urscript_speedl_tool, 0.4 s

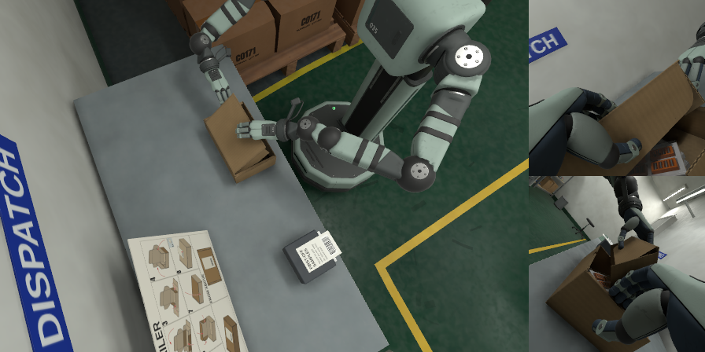R -103 904 555, 20 87 -45, 38 -49 -78, 35, tips 12 15 105, 18 63 105, 3 63 106, -10 64 102. L -26 845 427, -47 82 32, 88 43 20, 39, tips 16 -19 103, 17 -70 105, 4 -70 104, -10 -69 102. Base. Camera 977, 3 95 31, 100 -3 0

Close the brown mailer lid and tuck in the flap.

speedl(in_tool([0.000, 0.000, 0.000, 0.00, 0.00, 0.00]), a=5) # right
rq_move(190) # right
set_thumb([0.000, 0.000, 0.000]) # right
set_index([0.000, 0.000, 0.000]) # right
set_middle([0.000, 0.000, 0.000]) # right
set_ring([0.000, 0.000, 0.000]) # right
speedl(in_tool([-0.012, 0.023, 0.048, -0.20, -0.13, 0.02]), a=5) # left
rq_move(55) # left
set_thumb([-0.007, 0.034, 0.001]) # left
set_index([0.002, -0.018, -0.001]) # left
set_middle([-0.001, -0.018, 0.002]) # left
set_ring([-0.001, -0.015, -0.001]) # left
set_base([0.000, 0.000, 0.000])
